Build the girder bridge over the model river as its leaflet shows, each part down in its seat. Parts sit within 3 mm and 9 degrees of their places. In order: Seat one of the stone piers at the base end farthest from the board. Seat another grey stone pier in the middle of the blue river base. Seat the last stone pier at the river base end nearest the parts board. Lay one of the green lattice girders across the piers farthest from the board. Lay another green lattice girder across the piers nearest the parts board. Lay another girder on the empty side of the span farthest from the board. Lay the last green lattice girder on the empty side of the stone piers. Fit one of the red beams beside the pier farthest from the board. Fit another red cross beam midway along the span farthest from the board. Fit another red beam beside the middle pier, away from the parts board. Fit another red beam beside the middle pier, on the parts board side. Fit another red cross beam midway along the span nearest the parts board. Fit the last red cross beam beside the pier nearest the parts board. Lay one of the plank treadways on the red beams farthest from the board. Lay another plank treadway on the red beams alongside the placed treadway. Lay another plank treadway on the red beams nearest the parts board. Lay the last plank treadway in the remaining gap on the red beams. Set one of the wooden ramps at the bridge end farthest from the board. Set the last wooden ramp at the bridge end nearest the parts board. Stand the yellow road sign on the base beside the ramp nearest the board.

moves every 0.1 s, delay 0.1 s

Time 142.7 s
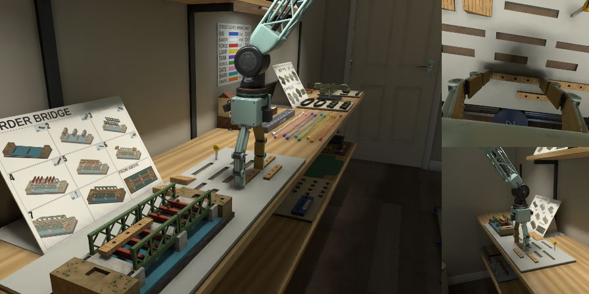C517 R523599510500600501545499590134e595426479

hold
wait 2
R500495500500500500497
R500487499500500500497
R499475497
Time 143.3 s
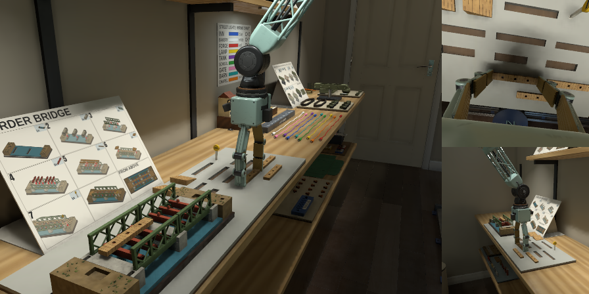C517 R523598510500600501545499589129e596424479

R496465492
R490459481
R485458469
R479465458
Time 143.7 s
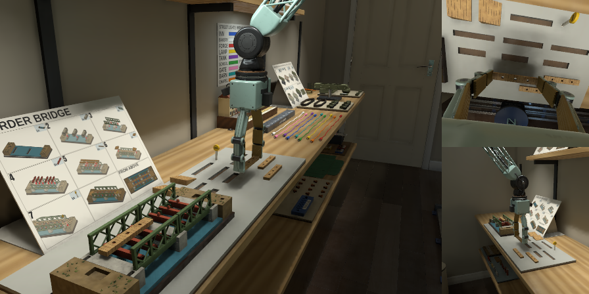C517 R520583504499600501545500589128e601415471

R475473451
R473482446
R473488444
R472492443
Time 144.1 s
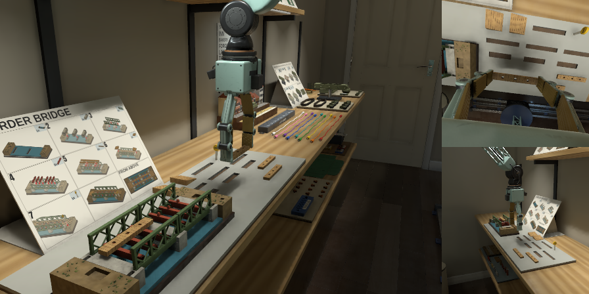C517 R510572482500600502545499589128e598413457

R472496443
R472499442
R471500443
R472500443
